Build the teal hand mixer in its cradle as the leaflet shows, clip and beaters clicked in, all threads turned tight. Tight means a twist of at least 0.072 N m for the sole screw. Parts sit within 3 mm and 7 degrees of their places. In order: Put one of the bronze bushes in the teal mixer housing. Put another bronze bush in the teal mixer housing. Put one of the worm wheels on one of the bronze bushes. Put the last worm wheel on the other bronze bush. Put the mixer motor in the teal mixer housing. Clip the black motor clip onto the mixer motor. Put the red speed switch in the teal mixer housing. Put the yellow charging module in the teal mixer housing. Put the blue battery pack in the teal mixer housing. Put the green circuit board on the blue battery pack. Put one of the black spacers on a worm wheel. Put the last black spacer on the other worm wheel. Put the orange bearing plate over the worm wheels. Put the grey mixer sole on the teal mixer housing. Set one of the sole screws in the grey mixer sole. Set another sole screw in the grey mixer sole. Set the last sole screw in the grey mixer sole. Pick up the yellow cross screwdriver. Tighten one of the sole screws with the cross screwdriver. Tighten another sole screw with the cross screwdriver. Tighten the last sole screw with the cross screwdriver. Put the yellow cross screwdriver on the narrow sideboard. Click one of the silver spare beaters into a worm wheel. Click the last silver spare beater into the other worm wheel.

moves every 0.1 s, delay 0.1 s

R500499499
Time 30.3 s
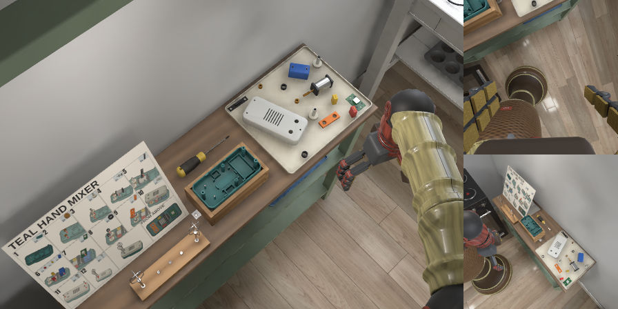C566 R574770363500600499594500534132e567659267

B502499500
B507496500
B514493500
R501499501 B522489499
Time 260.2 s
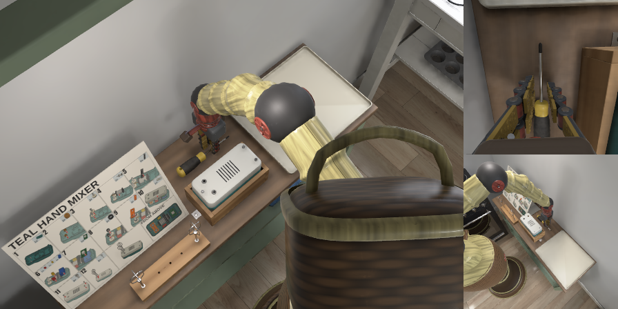C566 R479855418500600500568500426021e521704364

R501501500
hold
hold
hold
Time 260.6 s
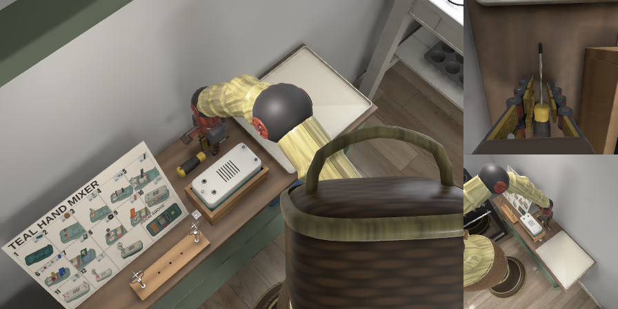C566 R479857418500600500568500426021e521706365

R501498499500500500479
R501497500
hold
hold
hold
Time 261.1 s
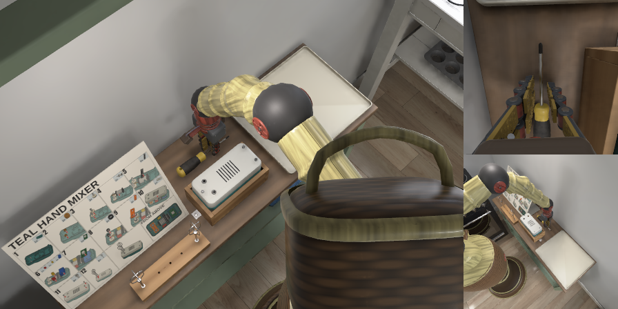C566 R479857418500600500568500426021e521706365

hold
R505498502
R508498505
R511498508
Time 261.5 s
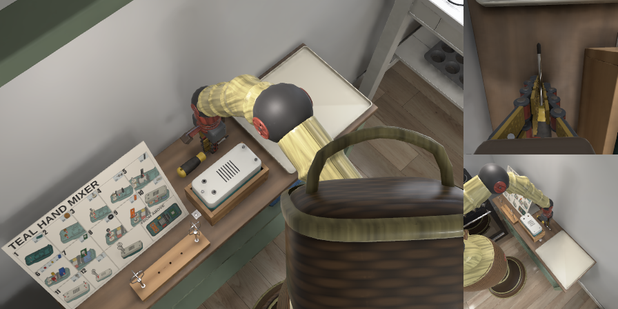C566 R480857418500600500568500427005e521706365

R512498509
R511498508
R509498506
hold
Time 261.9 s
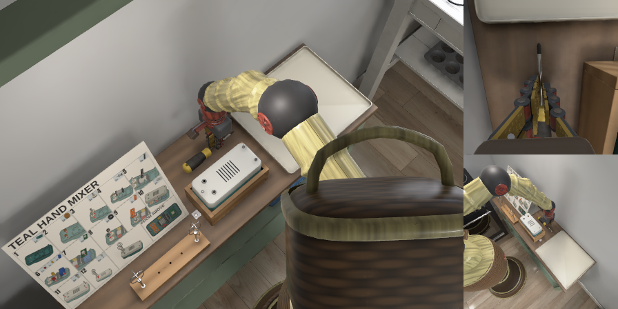C566 R484857422500600499568500426005e523706367

R503498501
hold
hold
R501498499501500500538
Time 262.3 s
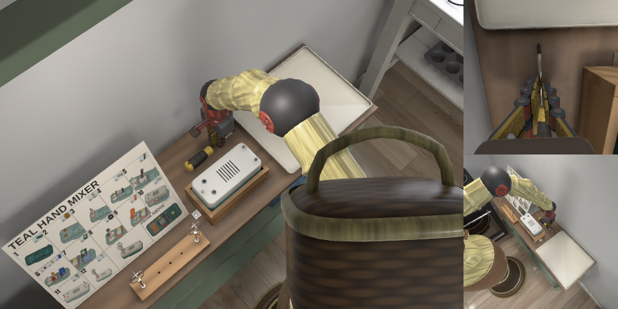C566 R485857423500600500568500427005e524706368

hold
hold
hold
hold
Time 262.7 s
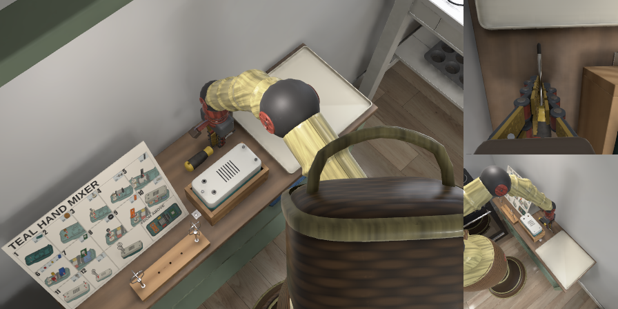C566 R485857423500600500568500427007e524706367

hold
hold
hold
hold
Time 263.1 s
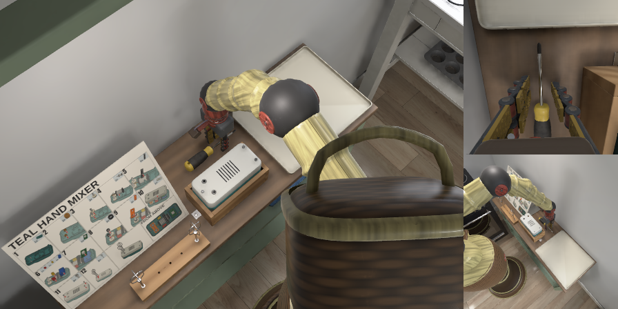C566 R485857423500600500568500427039e524706367

hold
R498498497
R493499493
R488499488
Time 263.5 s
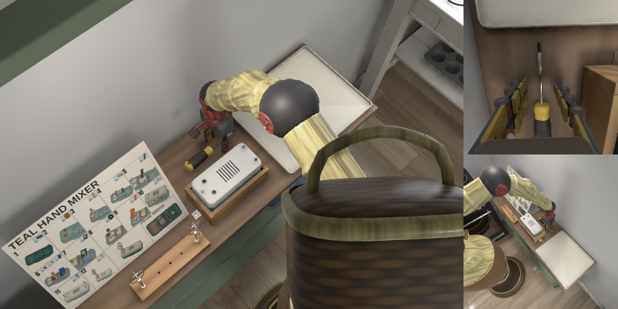C566 R484857422500600500568500426044e524706367

R485499484
R483498483
R483498483
R483498483
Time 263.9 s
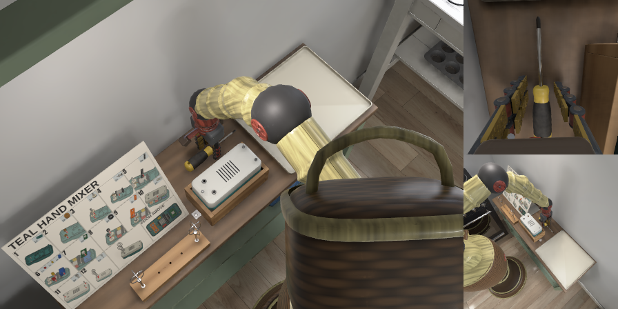C566 R477857416500600501568500426044e520706364

R483499483499500501500
R485499485
R488498487
R492498491
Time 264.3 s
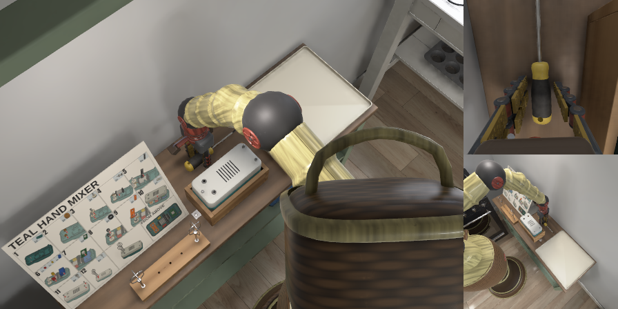C566 R471857410500600500568500427044e516706361

R497498495
hold
hold
R501498500500500500485
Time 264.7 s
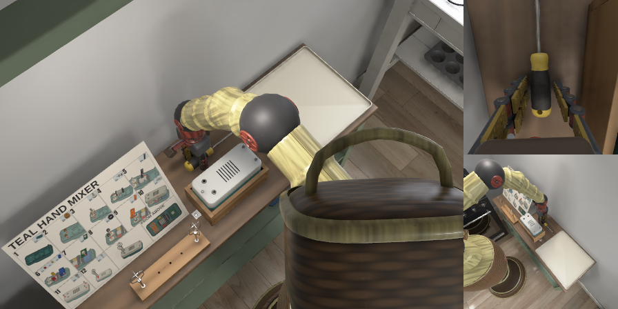C566 R469857408500600500568500426044e515705360

R501497500
hold
hold
R501498499
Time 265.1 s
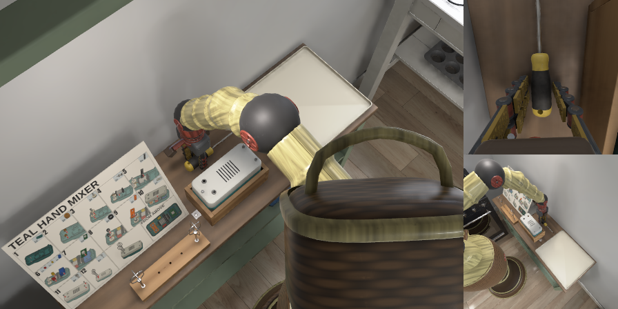C566 R469857408500600500568500426037e515705360

hold
R501498499500500500493
R501497499
R501493499
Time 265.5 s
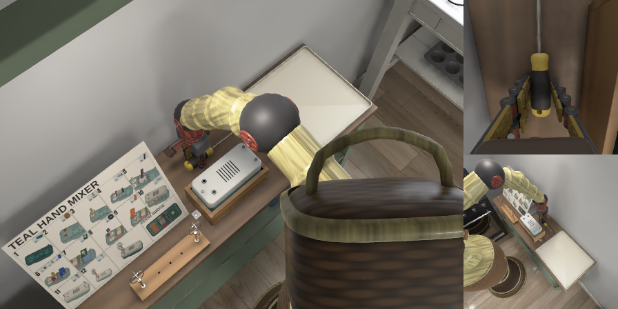C566 R469857408500600500568500426032e515705360

R501488499
R501486499
R502486499
R502483500
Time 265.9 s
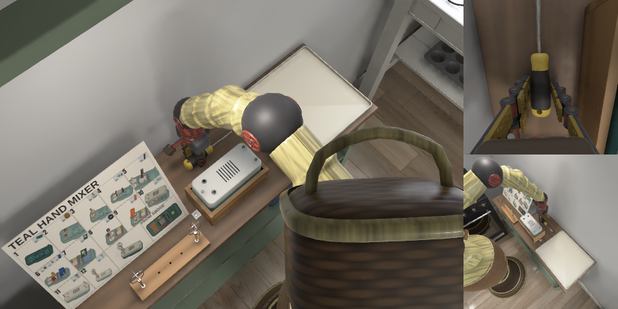C566 R469853408500600500568500426032e516703358

R501476500
R501464499499500502500
R501454497497500503500
R500446494495500505500
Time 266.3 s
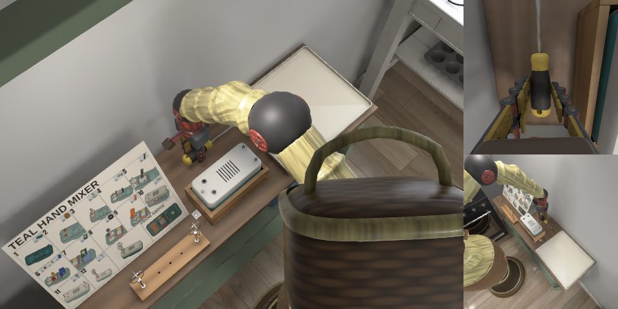C566 R469842408498600499568501426032e519697356

R499444490494500506500
R497444485492500508500
R494446480491500509500
R492450474491500509500
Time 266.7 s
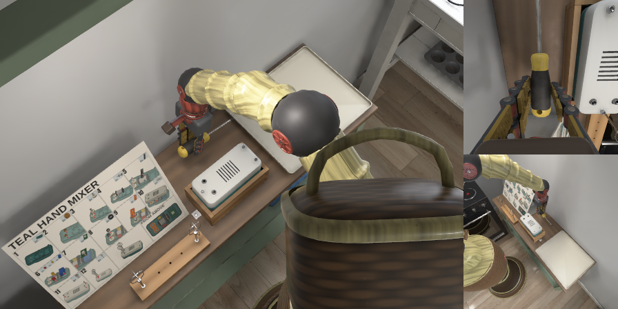C566 R467820403488599490567501426032e528685349

R490453469491500510500
R489458462490500511500
R487463458490500511500
R486470453489500510500
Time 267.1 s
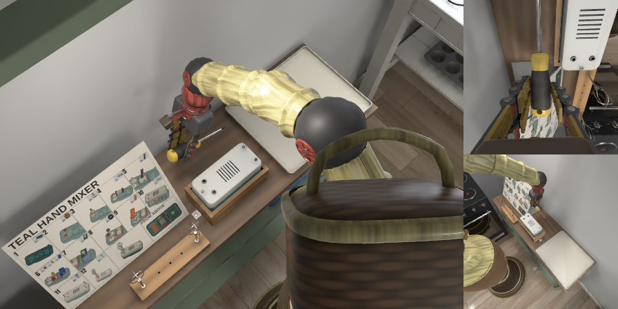C566 R463802390475594479567501426032e536676340

R485476450489500510500
R484485448490500511500
R483493447491500510500
R484503447491500509500
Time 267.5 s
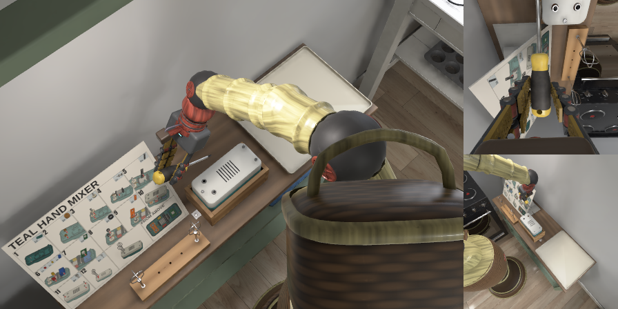C566 R456794370462586467567501426032e541672332

R485513450492500509500
R487527459493500508500
R491537470495500506500
R496545484497501504500
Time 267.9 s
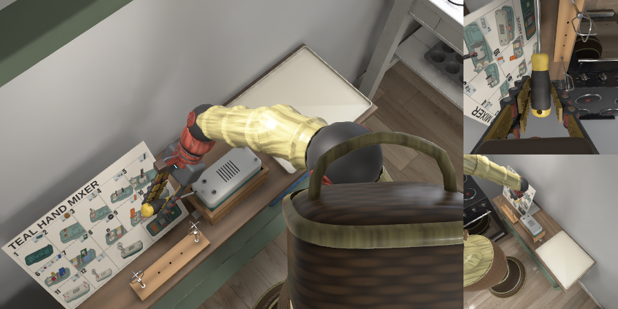C566 R450802351453578458567500426032e539673329

R500546494498501502500
R503537499
R504523500
R507507504503500498500
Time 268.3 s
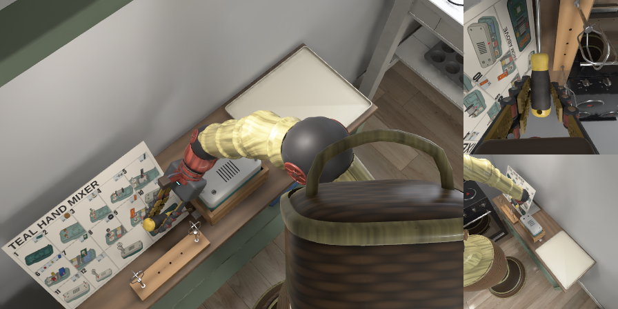C566 R449819349451575456567500425032e531682335

R511498506504500496500
R512490508506500494500
R513489509507500492504
R511486510508500491500
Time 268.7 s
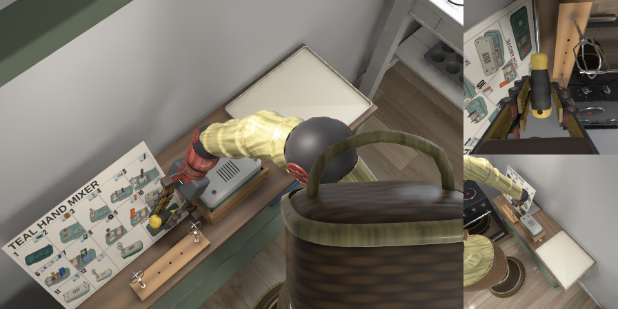C566 R453818351455580461566500425033e532681335

R512487509508500490500
R511488509508500490500
R512490508508500490500
R512490508508500491500
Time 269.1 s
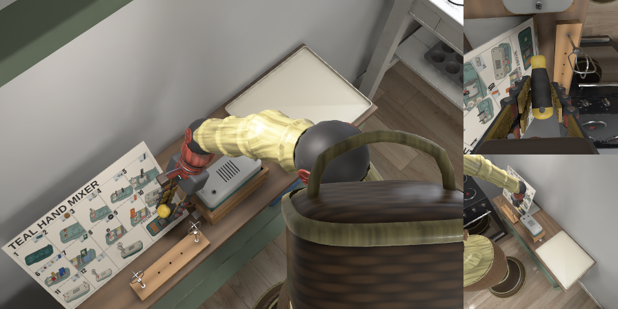C566 R457814356466589470566500425032e535675330

R513491508508500491500
R513491509508500491500
R513492509508500491500
R513493510508500491500
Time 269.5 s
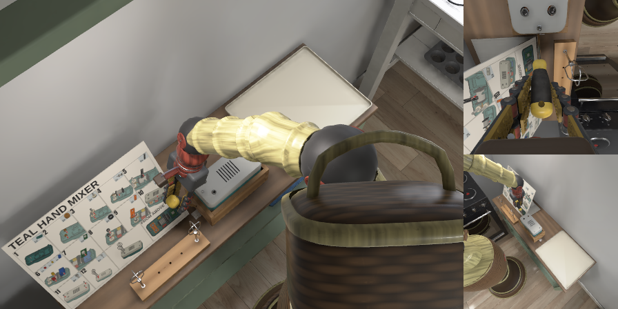C566 R462811360478596481566500425031e537671326

R513494510508500490500
R513494510508500490500
R514495510508500491500
R514496510508500491500
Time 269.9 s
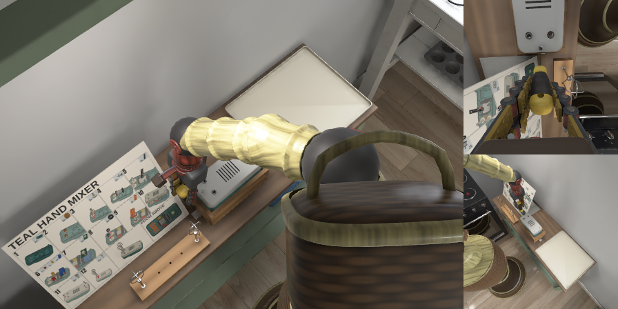C566 R467809364490599491566500425031e537670324

R513497509508500491500
R509498505505500494500
hold
hold
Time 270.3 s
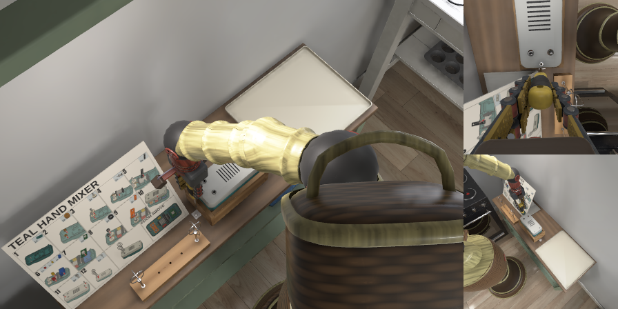C566 R470809368499600500566500425031e536669323

hold
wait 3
R502498498
hold
hold
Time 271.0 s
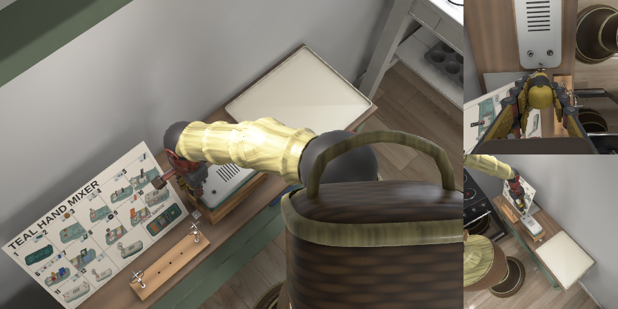C566 R471809367500600500566500425031e536669323

hold
R501489500500500500490
R501478500
R502462499
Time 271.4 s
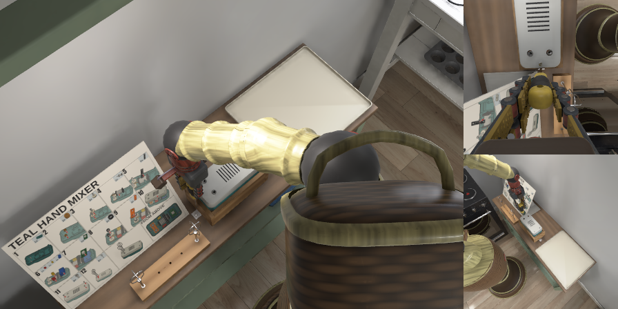C566 R471808367500600500566500425031e537669322

R503455498500496500500
R502461499500478500500
R501475499500458499500
R500486500500446499500
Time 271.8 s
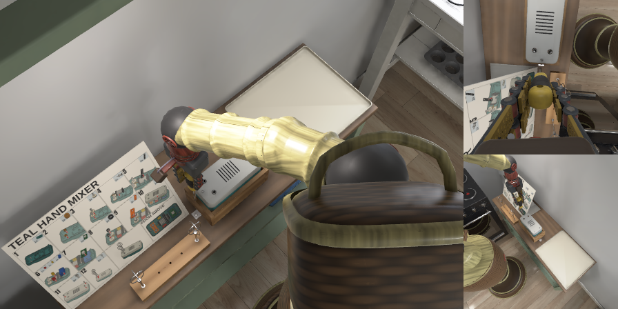C566 R471791367499600500580501440031e544664317

R500489500501443499500
R502491499501442499500
R503491498500442500500
R503491499500442500500
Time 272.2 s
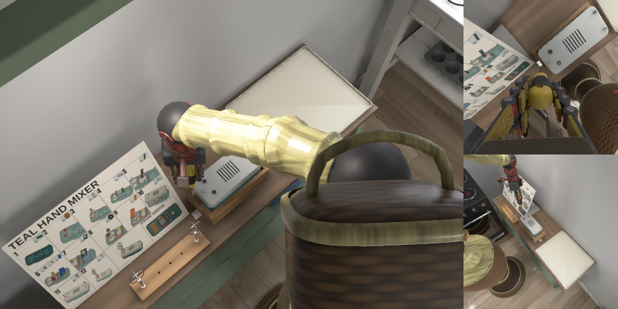C566 R471788367500600500599500517030e545663316

R502491500500442500500
R501491500501442499500
R501492499501442499500
R501492499501442499500
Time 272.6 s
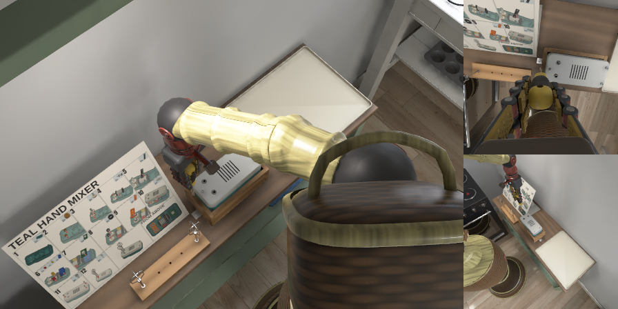C566 R471785367500600500554500584030e546663316

R502491500501442500500
R503491500501442500500
R504492501501442500500
R504493501501442499500
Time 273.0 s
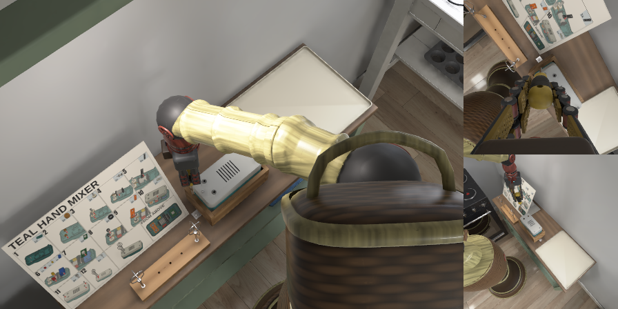C566 R471782367500600501474499597030e548662315

R504493502501442499500
R505494502501441499500
R507495503500441499500
R508496504500442500500
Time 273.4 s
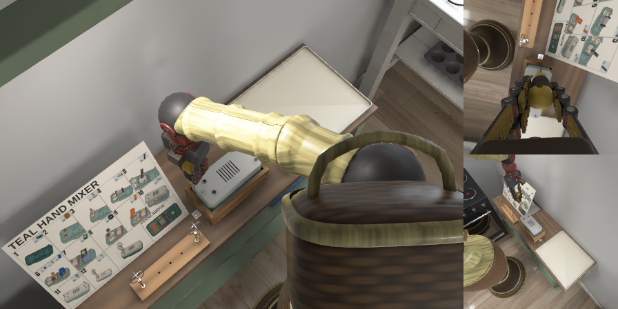C566 R472780369500600501411500545030e549662314

R508496505501443500500
R508498504501446500500
R508501503501452500500
R507505503500467500500
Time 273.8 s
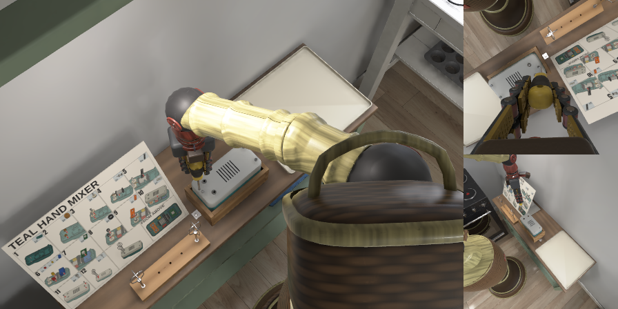C566 R475780371499600501405500468030e551661314

R505507502500482500500
hold
R502501499501498500500
R502498499
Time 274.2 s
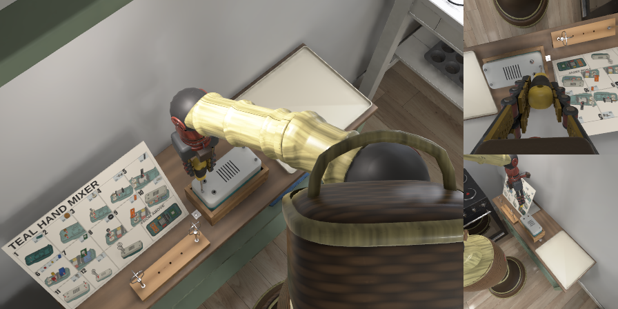C566 R476782372499600500415499447030e550662315

hold
hold
hold
R501498500
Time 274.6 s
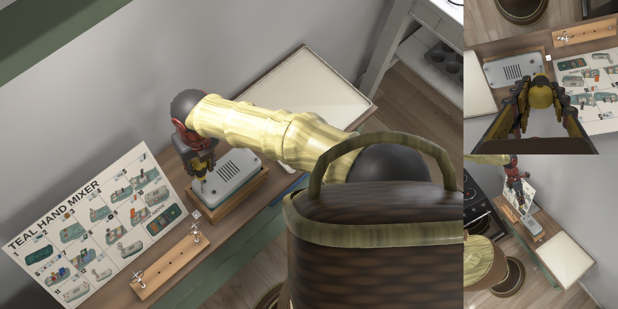C566 R476782372499600501416500446030e550662315

R501498500
hold
hold
R501501501498500499500
R500504503497500498500
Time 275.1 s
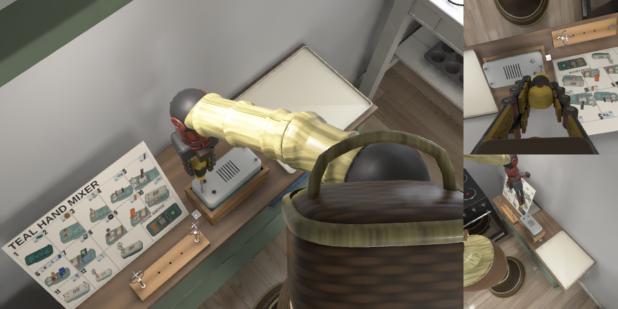C566 R476782372499600501416500446030e550662315

R499505503
R500504501
R502504498
R503505498501504501500
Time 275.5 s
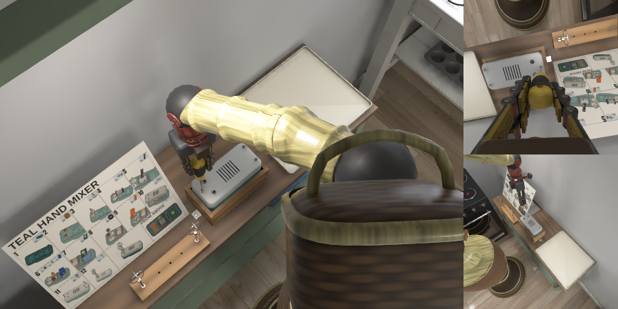C566 R475785373501600498416500446030e547663318

R503504499500523500500
R503501500499545500500
R503501500499558500500
R503501499499561500500
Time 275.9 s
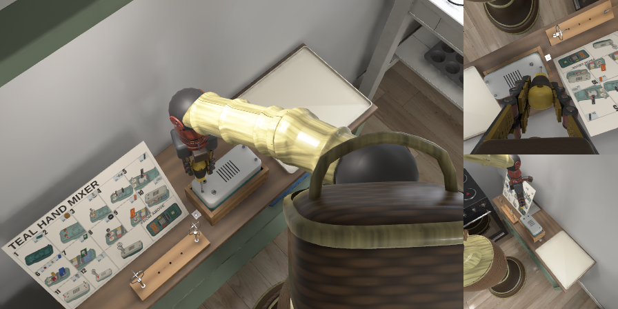C566 R476786373500600499403500475030e547663318

R504501499500561500500
R504501498500560501500
R504501498500560501500
R503501498499561501500
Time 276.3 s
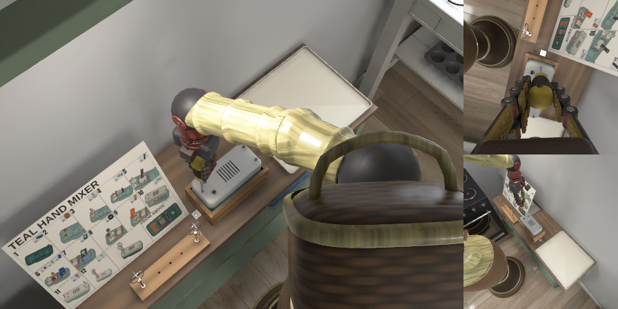C566 R477786373499600499418500557030e548663317

R502501498499561500500
R502501498499561500500
R502501498500560501500
R502501497500560501500
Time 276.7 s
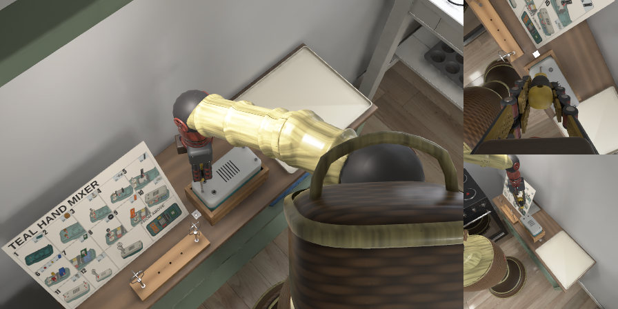C566 R477786372499600499490501600030e549663317

R501501498500561501500
R500501498500561500500
R500501498500560500500
R500501498500560500500
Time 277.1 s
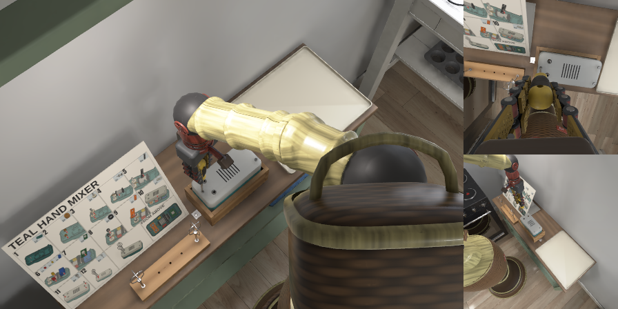C566 R477786371499600500569500572030e549663316

R500501499500561501500
R500501499500561501500
R500501500500561501500
R500501500500561500500
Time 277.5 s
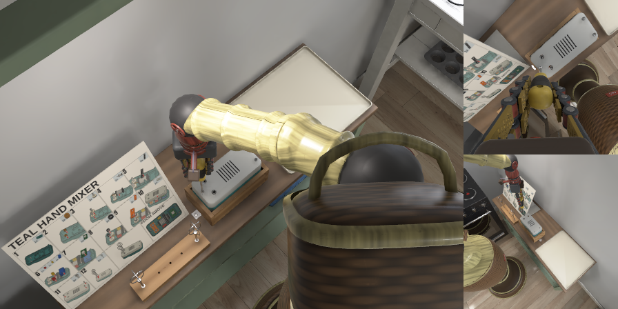C566 R476787371500600501600500495030e548663316

R500501501500560500500
R501501501500560500500
R501501501500561501500
R502501501500561501500
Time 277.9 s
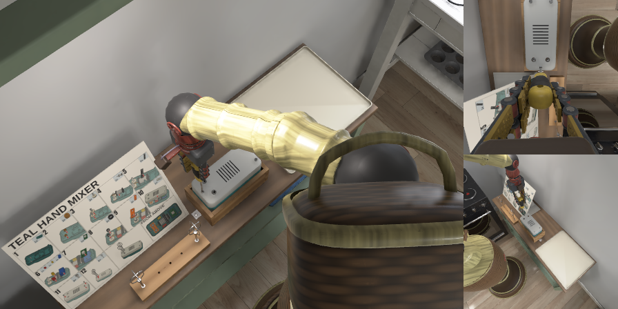C566 R475787371501600500561499421030e547663317

R502501501500561500500
R502501501500557500500
R502501500500537500500
hold
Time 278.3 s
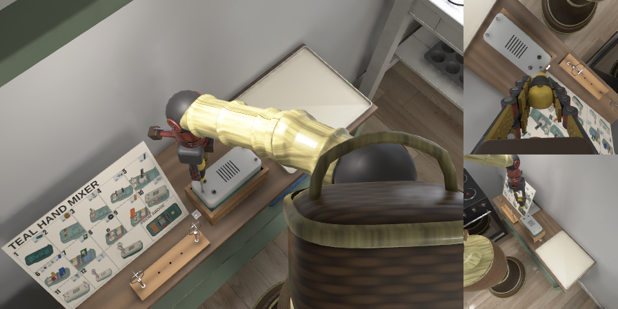C566 R475787372501600499481500402030e547664318

hold
hold
R502496499
R502492499500496500500
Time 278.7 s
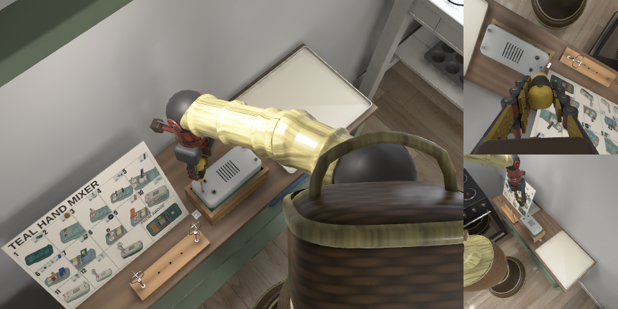C566 R475787372501600499469500405030e547663318

R501491499500476500500
R501494498501453500500
R502497497501441500500
R503498497500439499500
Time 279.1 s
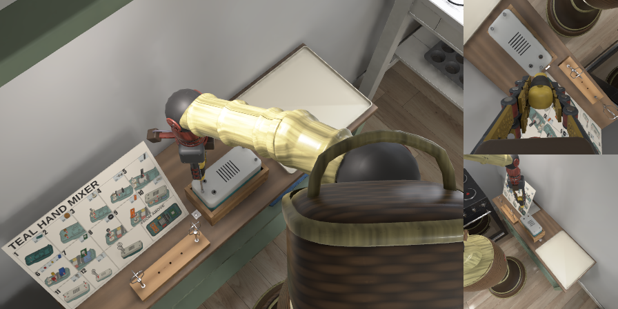C566 R475785372501600500513500401030e548663317

R503498498500438499500
R502498498500438500500
R503498498500438500500
R504498498501438500500
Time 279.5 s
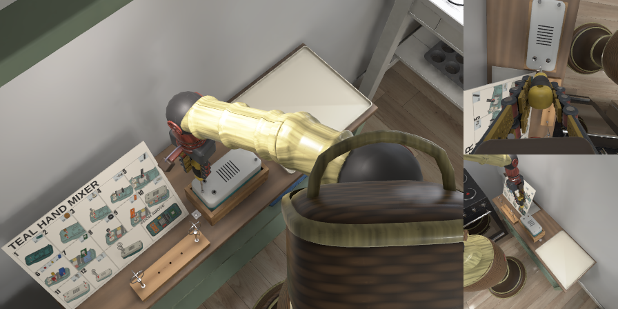C566 R476785371501600501585500447030e548663316

R504498499501438500500
R504498499500438500500
R504498500500438500500
R503499501501438500500
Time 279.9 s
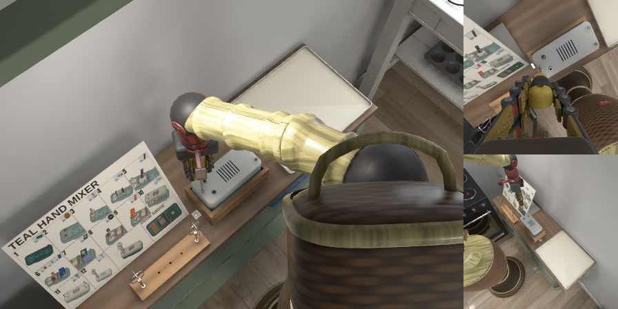C566 R477785371499600501595500532030e550662315

R503499501501438500500
R503498501501438499500
R502498501501438499500
R501498501501438500500
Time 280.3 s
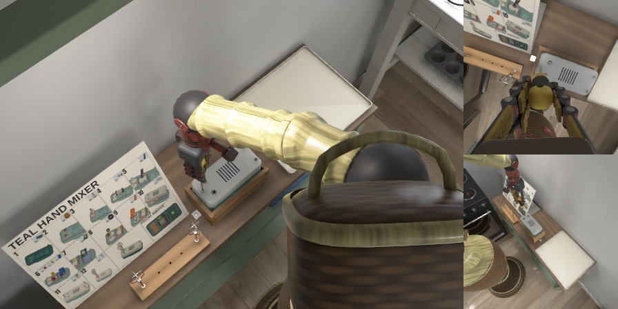C566 R477785372499600500545500589030e550662315

R501498501500438500500
R502498501500438500500
R501498501501438500500
R500498501501438500500
